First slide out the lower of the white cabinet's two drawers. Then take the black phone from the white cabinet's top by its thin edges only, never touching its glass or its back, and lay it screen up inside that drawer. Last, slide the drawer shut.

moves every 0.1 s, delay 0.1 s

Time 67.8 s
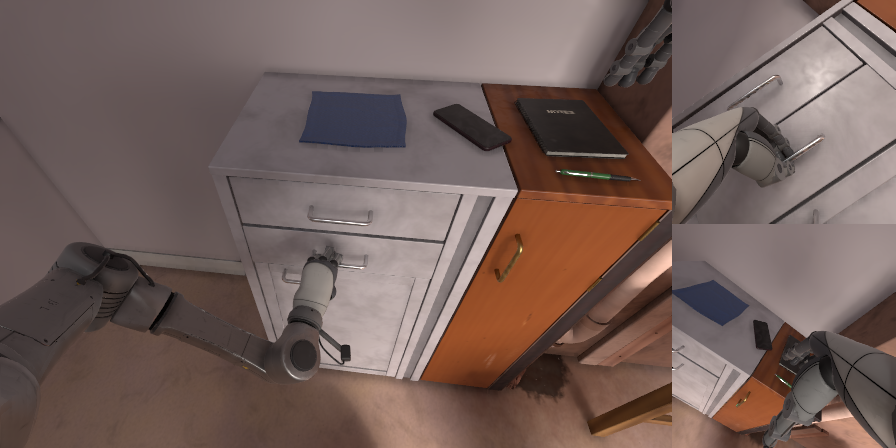C547 R587544337500600500511500599104t509490633i525612635m507613635r489613631e650532270 L502655359518559579487581442005t517458634i525436635m507438635r490456567e413605315

L492499444t501486494r500500497e494516483
L492499442t500486495m499509496r500499497e491523474
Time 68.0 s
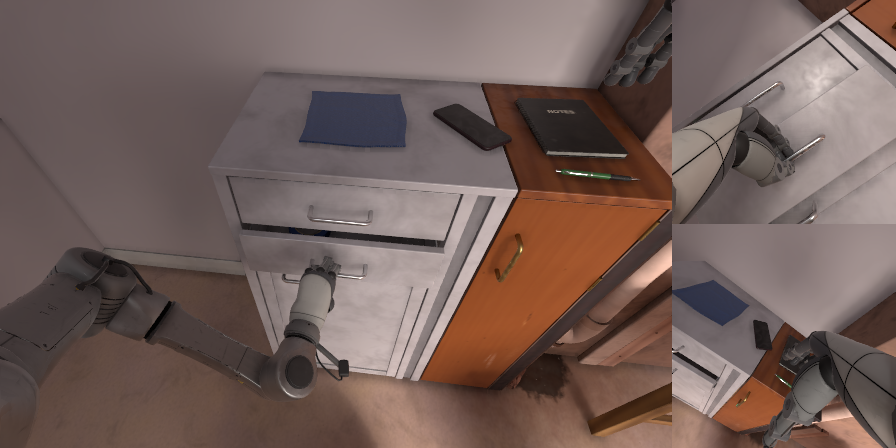C547 R587544336500600500511500599104t509490633i525612635m507613635r489613631e650532270 L501655351518559578487581442005t517458634i525436635m507438635r490456565e412607312

L492499443t500486495r500499497e484530460
L492499444t500485495m499508496e483532454
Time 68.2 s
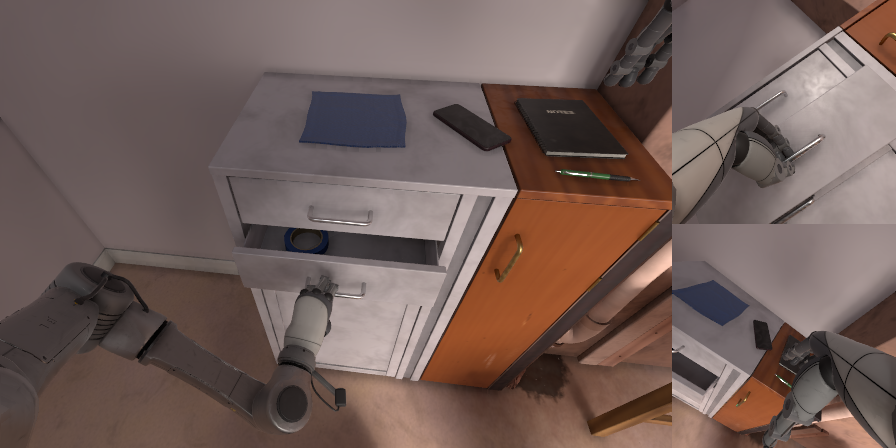C547 R587544336500600500511500599104t509490633i525612635m507613635r489613631e650532270 L499655336518559578487580442005t517459634i525436635m507438635r490456563e409616303

L491499444t500485494r499499498e483531450
L491500444t500485494e484528446
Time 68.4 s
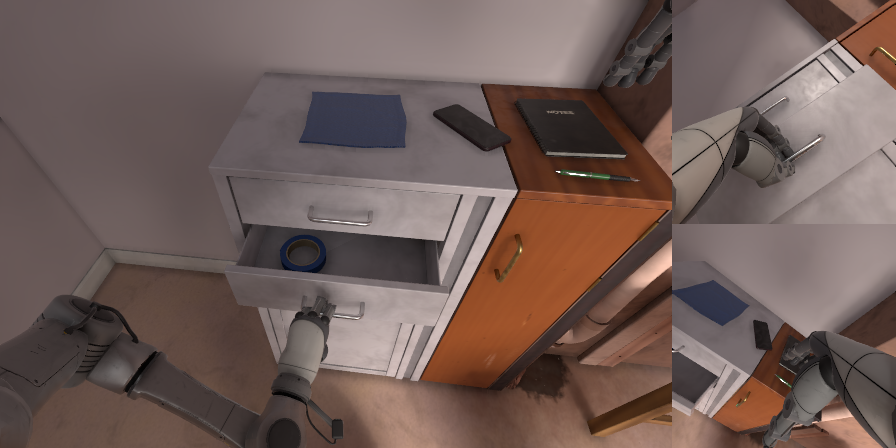C547 R587544337500600500511500599104t509490633i525612635m507613635r489613631e650532270 L498655325518560578487580442005t517459634i525437635m507438635r490455562e406622293

L491500443t500485494r500498499e487523449
L491500443t500485495e489519449
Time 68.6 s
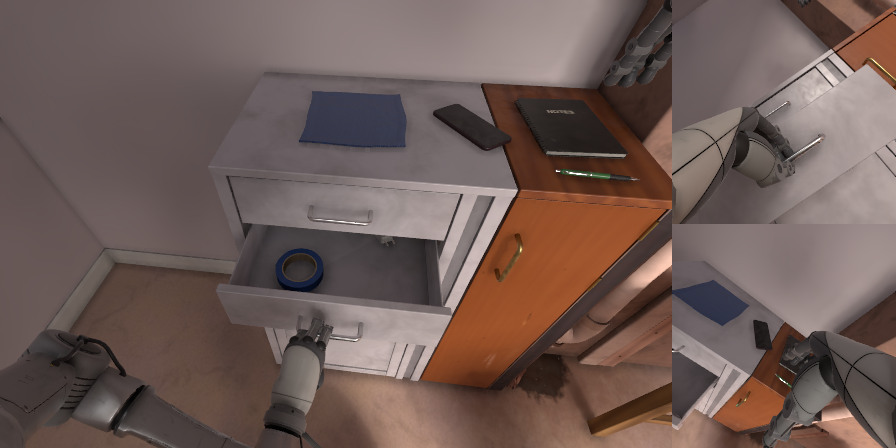C547 R587544337500600500511500599104t509490633i525612635m507613635r489613631e650532270 L497655313518560578487580442005t517458634i525437635m507438635r489455561e403627282

L492500451t500485495e491515459
L494500463t500485495e493510468
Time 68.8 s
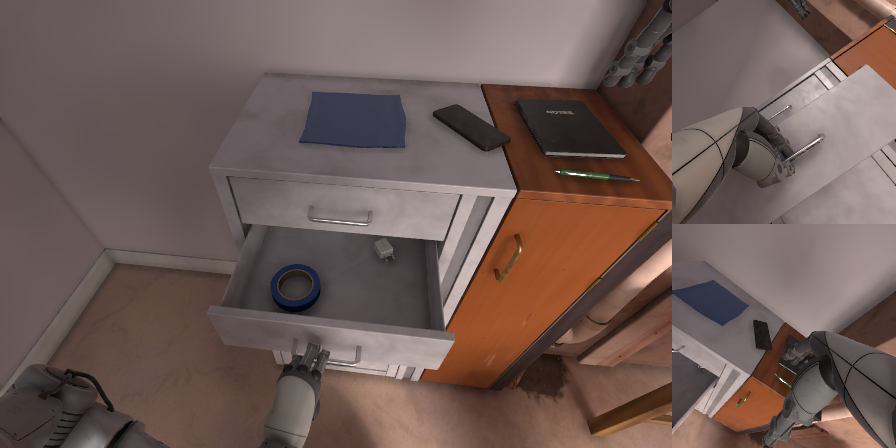C547 R587544337500600500511500599104t509490633i525612635m507613635r489613631e650532271 L495655302518559578487580442005t517458634i525437635m507438635r489453560e401631272

L495499479t500485494i499507498e495505480
L497499491t500485494e496501490
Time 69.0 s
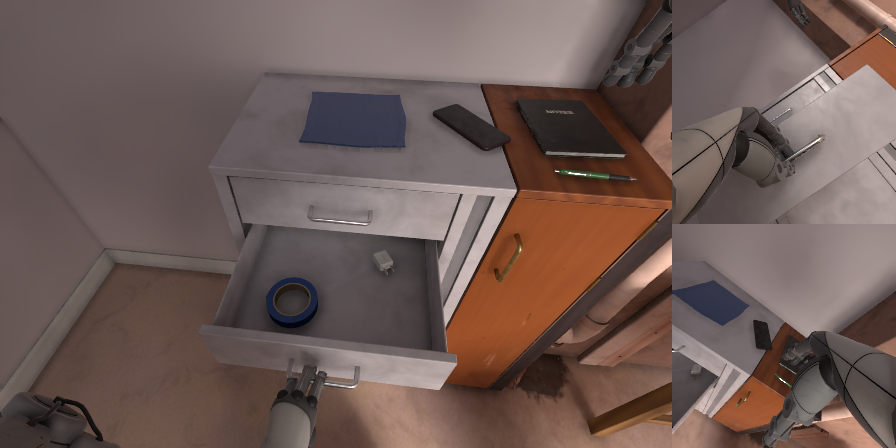C547 R587544337500600500511500599104t509490633i525612635m507613635r489613631e650532271 L495655297518559578487581442005t517458634i525437635m507438635r489453560e401632270

R499499499 Lt500485494
Lt500485494
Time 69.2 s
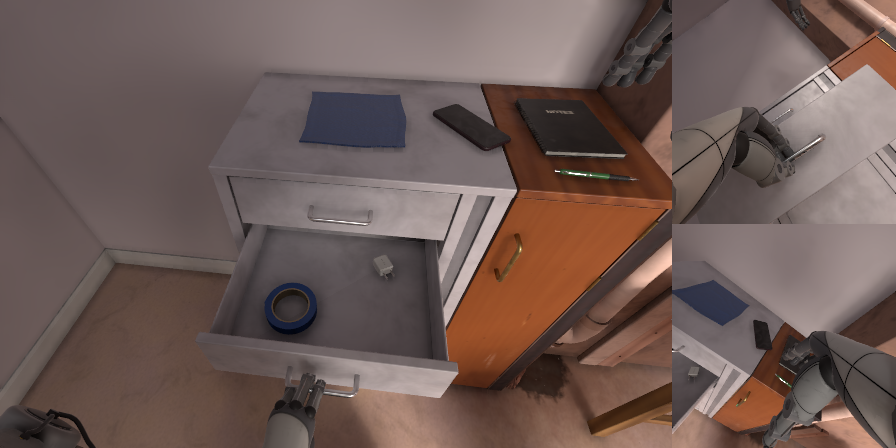C547 R587544337500600500511500599104t509490633i525612635m507613635r489613631e650532271 L494655295518559578487581442005t517459634i525437635m507438635r489453560e400632267

Lt499485494
Lt499485494
Rr500489501 Lt499485494
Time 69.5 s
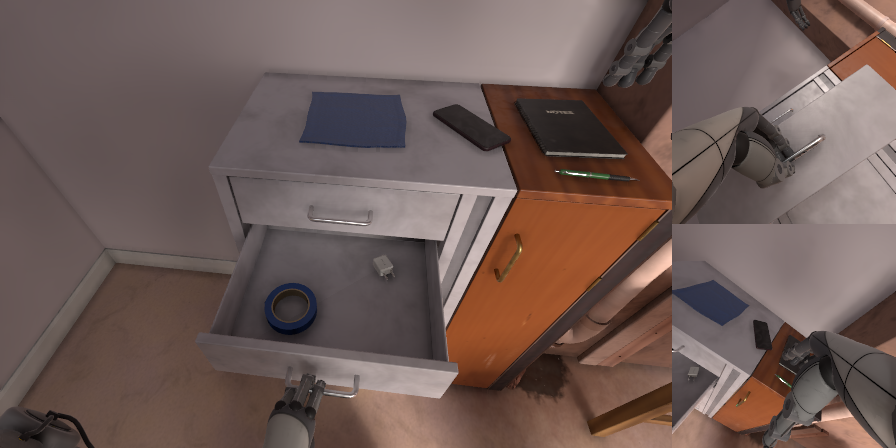C547 R587544337500600500511500599104t509490633i525612635m507613635r489613631e650532271 L494655295518559578487581442005t517459634i525437635m507438635r489453560e400632267

Rr499455493 Lt499485494
Ri501500500r499436468 Lt499485494
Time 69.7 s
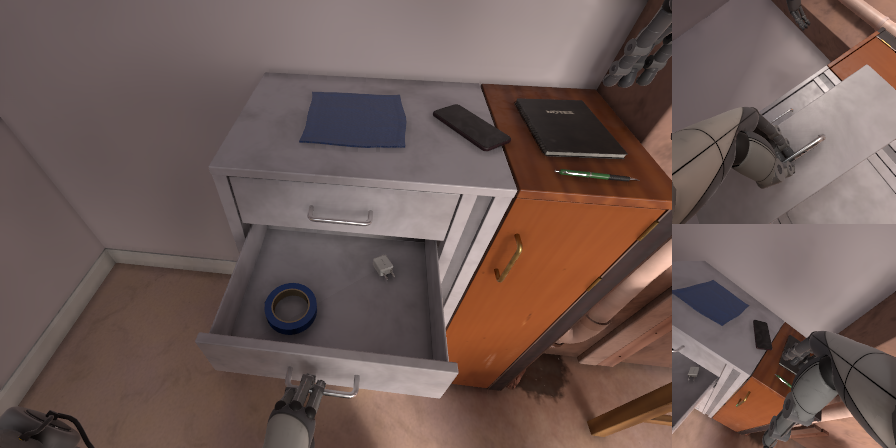C547 R587544337500600500511500599104t509490633i525612635m507613635r488597632e650532271 L494655295518559578487581442005t517459634i525437635m507438635r489453560e400632267

Rr500445443 Lt499485494
Rr501474448 Lt499485494
